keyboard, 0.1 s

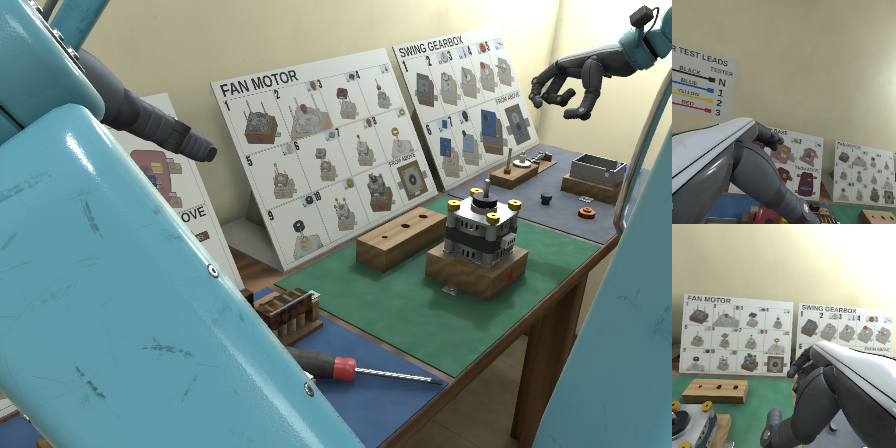R 339 268 963, -51 82 -27, -46 0 89, 32, tips 16 14 108, 16 79 109, 6 44 74. L -130 112 371, 33 50 80, 89 13 -44, 96, tips 15 12 123, 21 -106 124, 4 -106 125. Base. Camera 484, 1 43 90, 100 -2 0

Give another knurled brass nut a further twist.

esc
